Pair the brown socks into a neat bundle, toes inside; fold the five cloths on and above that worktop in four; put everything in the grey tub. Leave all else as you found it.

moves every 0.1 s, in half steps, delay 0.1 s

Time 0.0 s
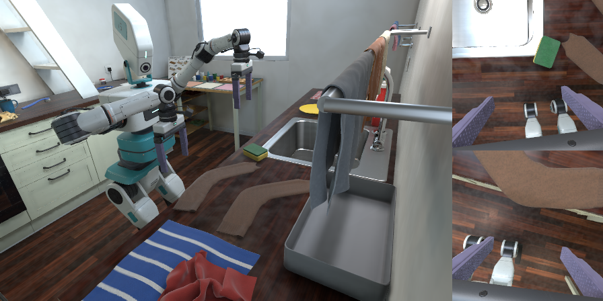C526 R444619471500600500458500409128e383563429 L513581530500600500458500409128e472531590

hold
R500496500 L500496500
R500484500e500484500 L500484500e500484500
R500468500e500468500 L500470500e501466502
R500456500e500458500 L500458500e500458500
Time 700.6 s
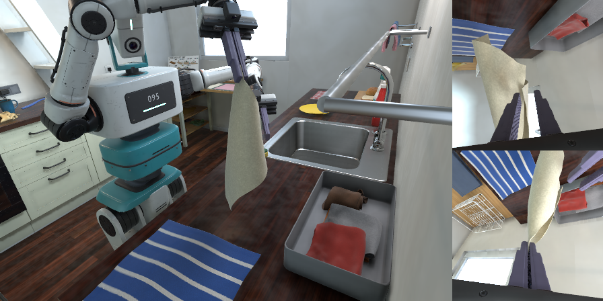C526 R506528392516572432593513535002e426492411 L519571411501531405600500501026e522547550

hold
hold
hold
hold
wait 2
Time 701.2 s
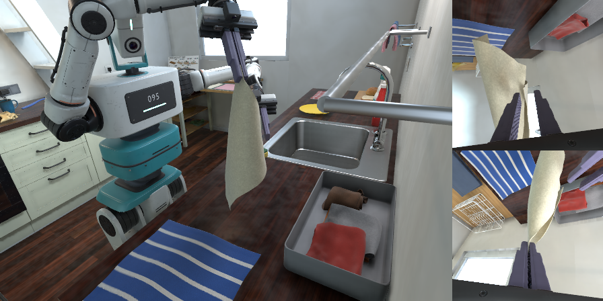C526 R506528392516572432593513535002e426492411 L519571411501531405600500501026e522547550

hold
hold
hold
hold
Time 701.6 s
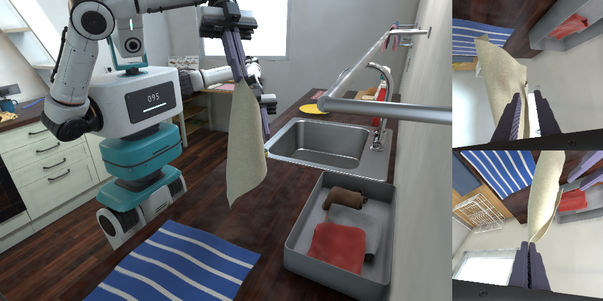C526 R506528392516572432593513535002e426492411 L519571411501531405600500501026e522547550

hold
hold
hold
hold
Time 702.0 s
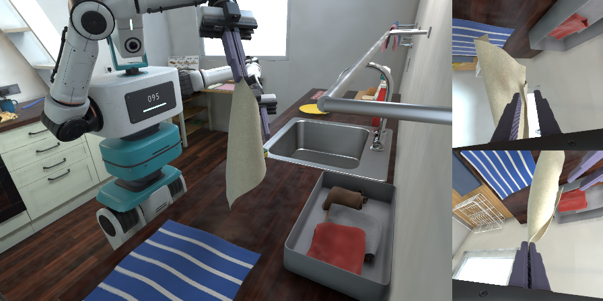C526 R506528392516572432593513535002e426492411 L519571411501531405600500501026e522547550

hold
hold
hold
hold
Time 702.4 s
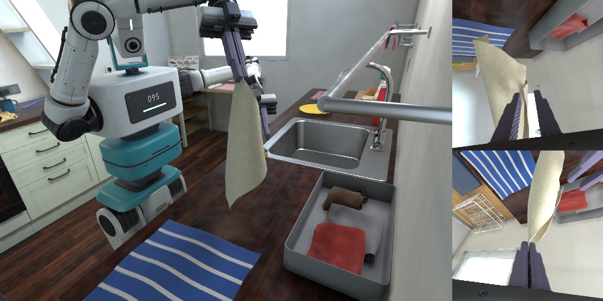C526 R506528392516572432593513535002e426492411 L519571411501531405600500501026e522547550

hold
L499500496
L497502490
L498506484
L499506480
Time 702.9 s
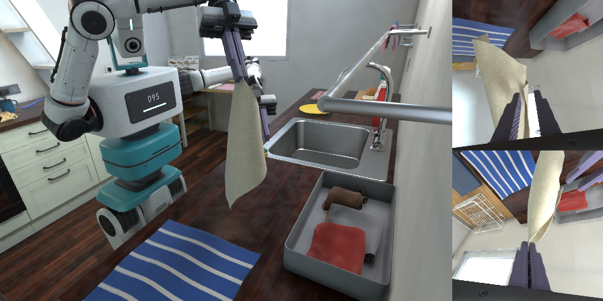C526 R506528392516572432593513535002e426492411 L518571409501531405600500501026e523547549

L498506478
L496508478
L498508478
L500508477
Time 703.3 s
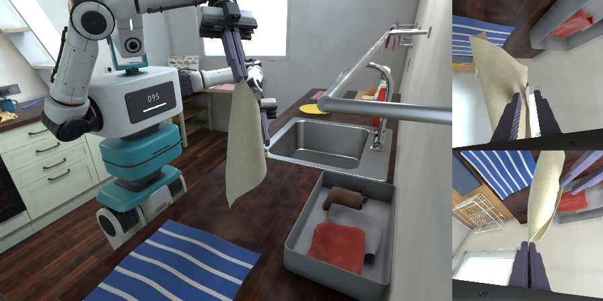C526 R506528392516572432593513535002e426492411 L518573404501531405600500501026e524549544

L500506477
L500506477
L500508479e504500476
L500508479
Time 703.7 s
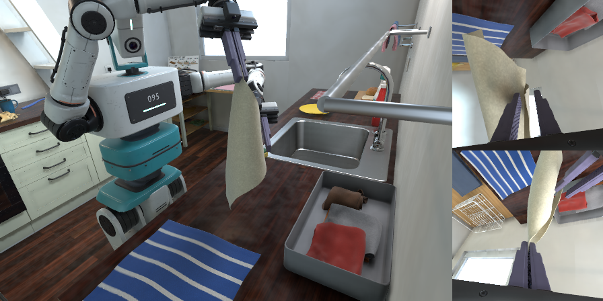C526 R506528392516572432593513535002e426492411 L518574399501531405600500501026e526551539

L502504483
L501502489
L501502496
R500500500
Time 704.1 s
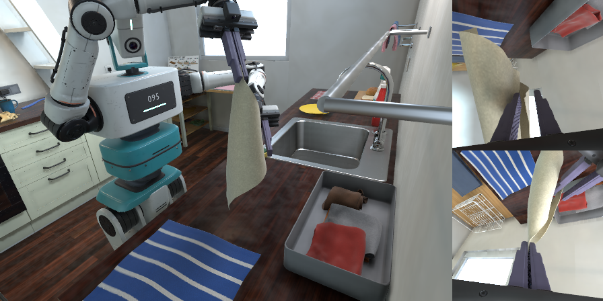C526 R506528392516572432593513535002e426492411 L518575396501531405600500501026e526551535

hold
hold
hold
hold
hold
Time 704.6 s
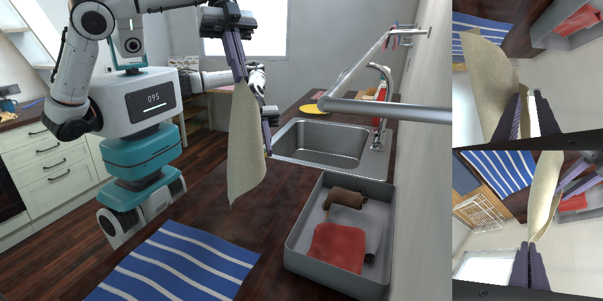C526 R506528392516572432593513535002e426492411 L518575396501531405600500501026e527552535

hold
hold
hold
hold
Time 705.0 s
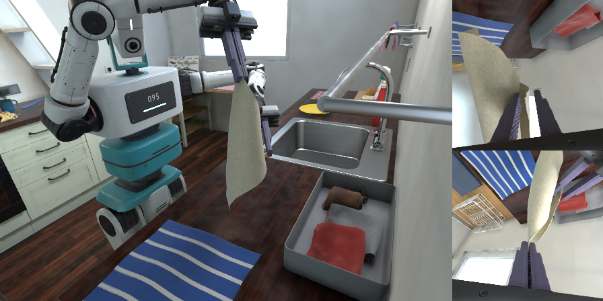C526 R506528392516572432593513535002e426492411 L518575396501531405600500501026e527552535

hold
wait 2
L499502498500500500496
L501504496500500500492
L501504496
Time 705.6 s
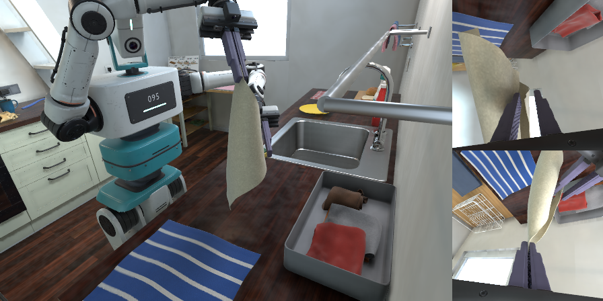C526 R506528392516572432593513535002e426492411 L518576396501531405600500501026e527552535

L499504496
hold
hold
hold
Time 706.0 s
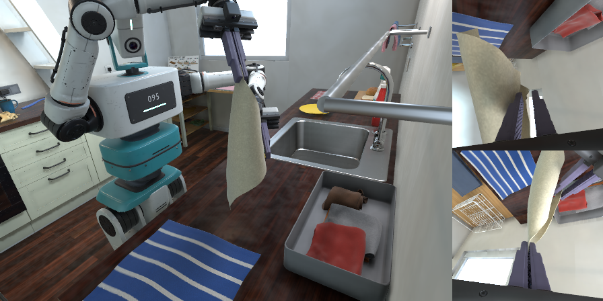C526 R506528392516572432593513535002e426492411 L518576395501531405600500501018e527553534

L500500500500500500482
hold
hold
hold
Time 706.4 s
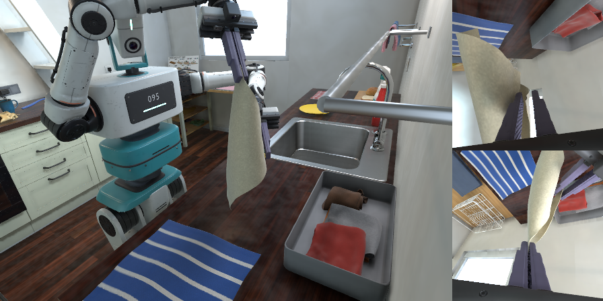C526 R506528392516572432593513535002e426492411 L518576395501531405600500501016e527553534

hold
hold
hold
hold
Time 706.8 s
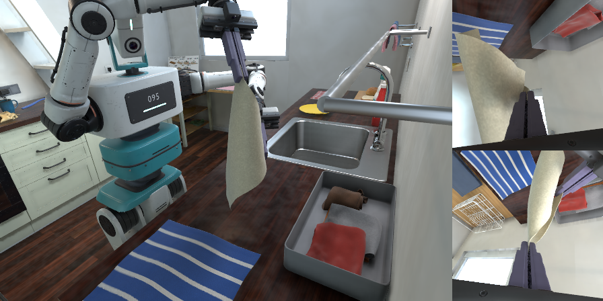C526 R506528392516572432593513535002e426492411 L518576395501531405600500501002e527553534

hold
hold
hold
hold
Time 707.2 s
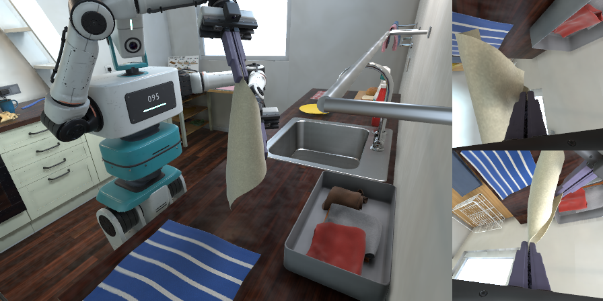C526 R506528392516572432593513535002e426492411 L518576395501531405600500501002e527553534

hold
hold
hold
hold
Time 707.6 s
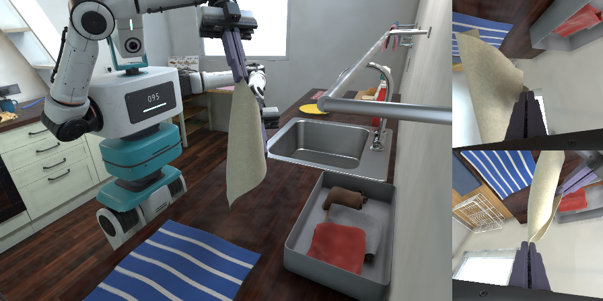C526 R506528392516572432593513535002e426492411 L518576395501531405600500501002e527553534

R498502501502494499500 L502500506
R494504502501488498500 L501498510502500499500
R492502500501482498500e461480478 L498498515
R490504503501478498500 L498498517
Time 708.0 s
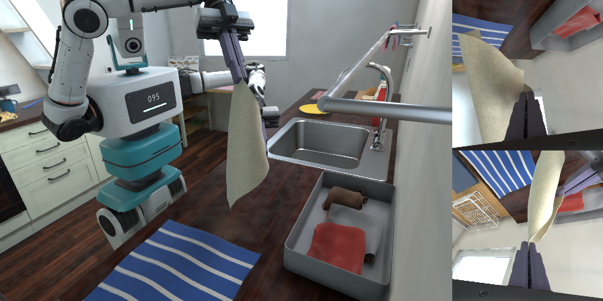C526 R506529392521572434590512541002e423490409 L518576397501531405600500501002e527552535

R489506505501474498500 L500498521502500499500
R487508506501470498500 L498496523503502497500
R487506504501468498500 L501496525503502497500
R487508504501468498500 L499496525503502497500
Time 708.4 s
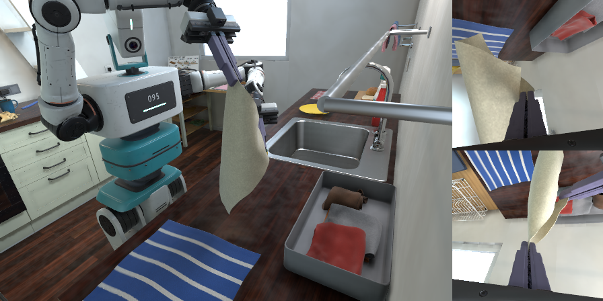C526 R503530393536571440580510559002e413487401 L518575402501533406600498500002e526550539

R489508505501468498500 L498496523505502496500
R489508505501470498500 L498496523505502496500
R489508505501470498500e462518444 L499494525505502496500
R487510506501468498500e467530434 L501496525505502496500e491476521
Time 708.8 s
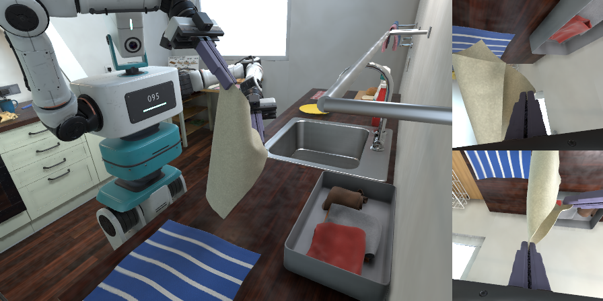C526 R500532394551571451564508577002e402487390 L517574407500536407600496499002e524546544

R488510503501468498500e466532437 L500496523507502496500
R488510503501468498500 L499494525507502494500
R489510505501468498500 L499494527507504494500
R489512507501470498500 L499494525507504494500
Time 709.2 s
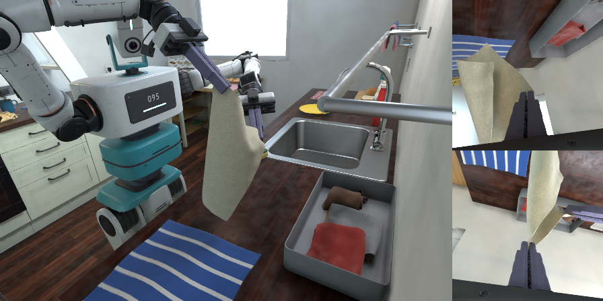C526 R498534395563570466543506590002e395494377 L517573413500540409600493497002e522542549

R489512505501470498500 L499494525509504493500
R489512505501468498500 L499494525509504493500
R489512505501468498500 L499492525509504493500
R489512507501468496500 L499492525509502493500
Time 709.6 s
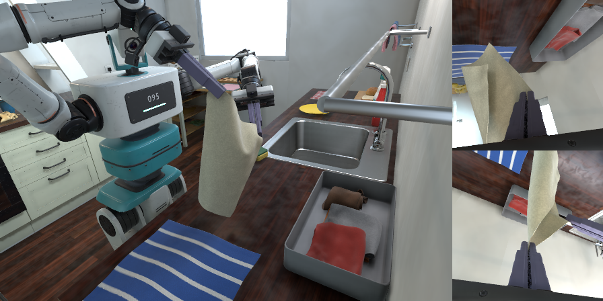C526 R495537396571568482521504598002e387502367 L517572419500546411599488494002e520540553

R491514507498470494500 L499492527509502493500
R491514507496470495500 L497492526509504493500
R491512507496470493500 L497492526511506493500
R489514507496470493500e471540477 L499492525510504491500e491488513
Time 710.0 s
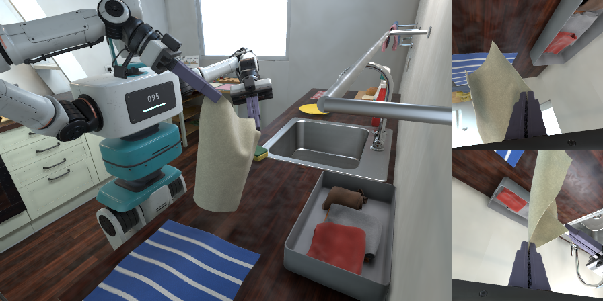C526 R493539397576565498498506600002e381511359 L516570425500552414598484490002e518539557

R489514507496468493500e472538481 L499492525510504491500e491486513
R490514509496468493500 L497492528512504490500
R492516508496470493500 L497490528512506490500
R492516510496470493500 L497490528512506490500
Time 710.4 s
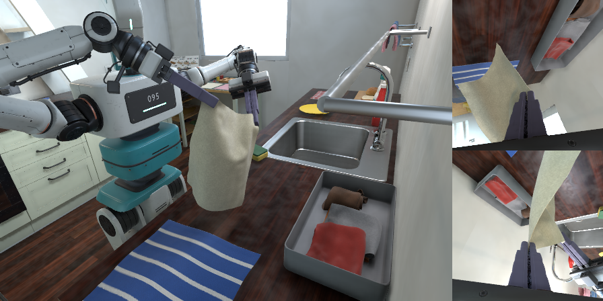C526 R491542399578560514475510596002e375520354 L516568431501559419596478486002e516537560

R492516510496470493500 L497490528514506490500
R492516510496470493500 L497490526514506490500
R492514510495470491500 L497490526514506490500
R493516512493470491500 L497490528515506488500
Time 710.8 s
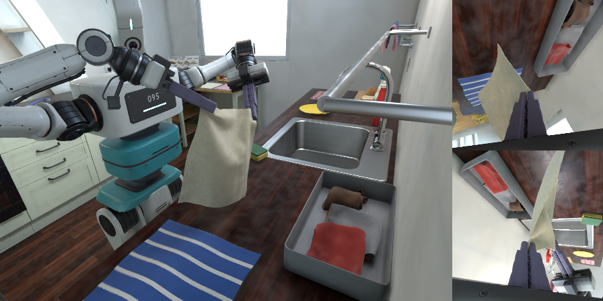C526 R489546401577556530455515588002e372529351 L515566437502566425594473479002e515535561

R492516515494468493500 L495490528515506488500
R492516515496468493500 L495488528517506487500
R492516517496470493500 L496488530519506486500
R492518517495470491500 L496488530519508486500
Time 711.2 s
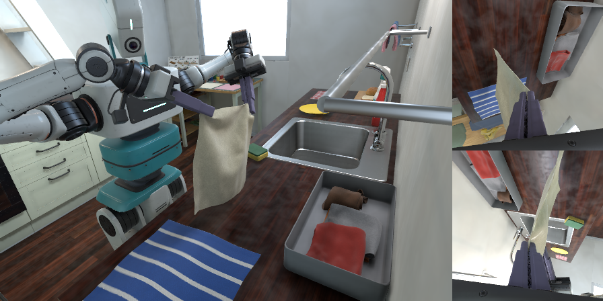C526 R487550404571553546437521574002e372535349 L514563443506575434590467471002e514532561

R491518519493470491500 L496488532519508485500
R491516521496472493500 L494488533520508484500
R493516521496476495500 L494488531520508484500
R493514519496480495500 L495490526519508485500e491470490
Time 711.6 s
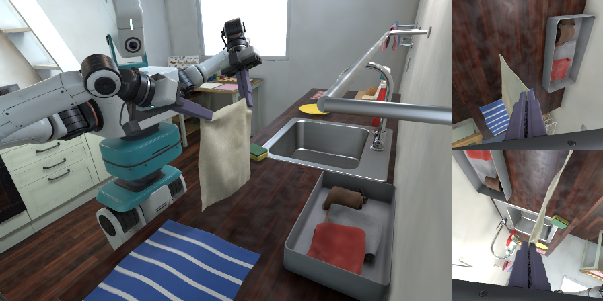C526 R485553409563551559424527559002e374540348 L513561450512583445584462460002e513527559

R494512514497484497500 L498492521517506487500
R494508510498490499500 L497494518512504490500
R499504504498494499500 L498498509507504496500
R501502502
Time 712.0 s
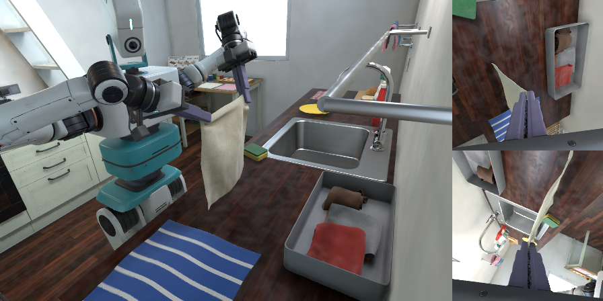C526 R484555412558550564419530550002e376541347 L512559454517587453579460453002e511522557

R500502500500500500500 L500500500500500500500
hold
hold
hold
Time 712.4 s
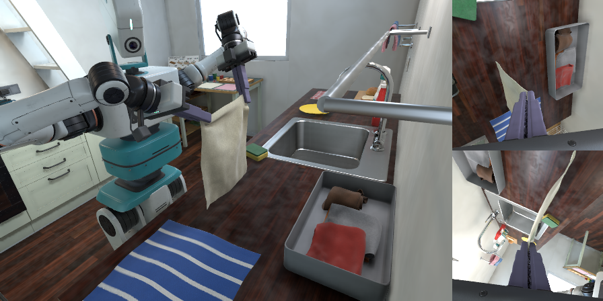C526 R484556412558550564419531549002e376542347 L512559454517587454578460452002e511522557

hold
hold
hold
hold
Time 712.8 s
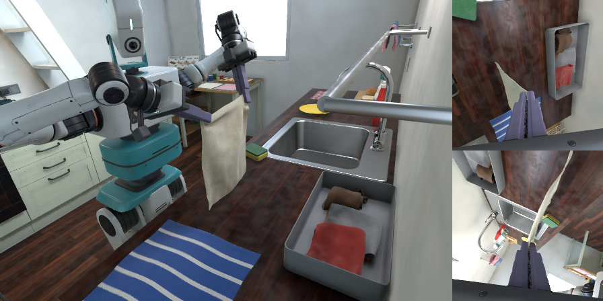C526 R484556412558550564419531549002e376542347 L512559454517587454578460452002e511522557

hold
hold
hold
hold
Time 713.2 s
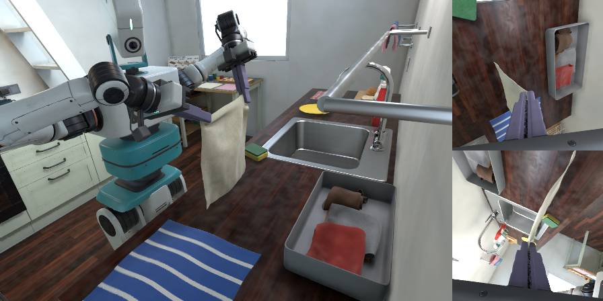C526 R484556412558550564419531550002e376542347 L512559454517587454578460452002e511522557

hold
hold
hold
hold
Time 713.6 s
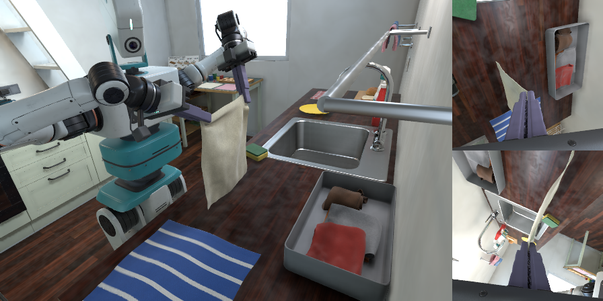C526 R484556412558550564419531550002e376542347 L512559454517587454578460452002e511522557

hold
hold
hold
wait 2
R498508501e494496502 L499508502
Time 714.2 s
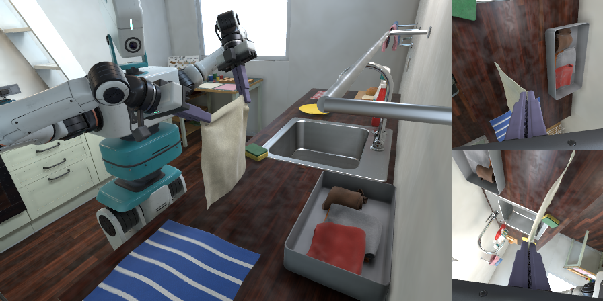C526 R484556412558550564419531550002e376542347 L512559454517587454578460452002e511522557

R496518501 L497518503
R496526501 L497526503
R496532501 L498532501
R505536495 L507536496
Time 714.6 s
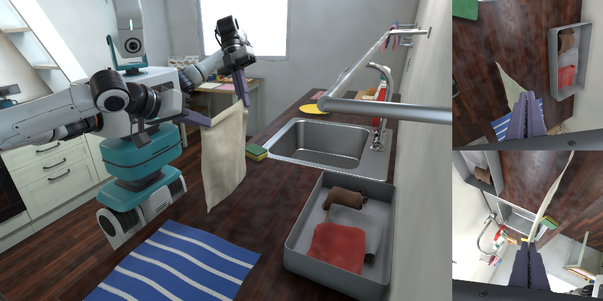C526 R484560412558550564419531549002e375542347 L512563455517587454578460452002e512523558

R514538490 L514536492499500498500
R521534486 L522534488
R524530483 L527530484497500497500
R528526482498500501500 L530524481
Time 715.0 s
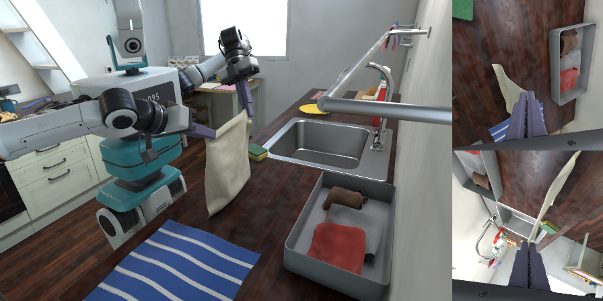C526 R487568410558550564419531549002e376545346 L515571453518587454578459453002e513526557

R532522479496502499500 L532522481e506500490
R533520478 L534520480499500498500e507500488
R533518478 L534516480499500496500
R532520479498500501500 L532520481
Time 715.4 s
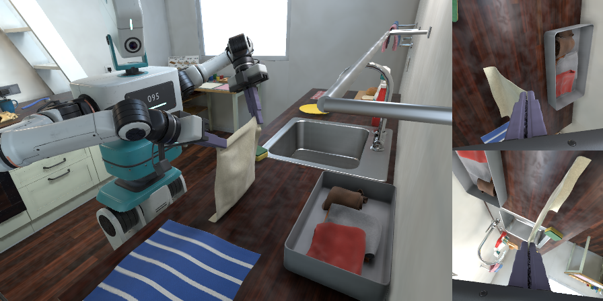C526 R494573406558551563419532549002e381546346 L522576448519586453577457453002e515527555

R530522479496502499500 L532522481
R528526480496502499500 L531524483498500499500
R528526480 L529526484497500497500
R528528482496500499500 L529528484
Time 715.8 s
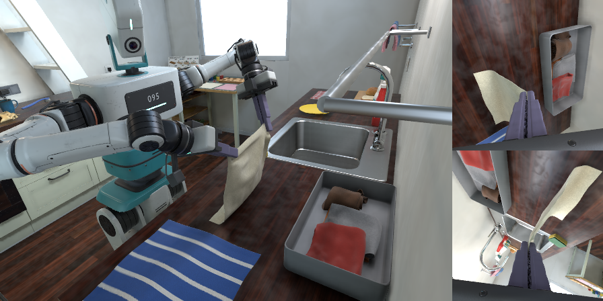C526 R501578401559552562419533549002e387548346 L529581444520585452577456453002e517530552

R526530482 L529530484499500498500
R524530483496502499500e517502502 L527530484499500496500
R524530483 L525530485
R526530482496502499500 L525530485498500499500e506506490
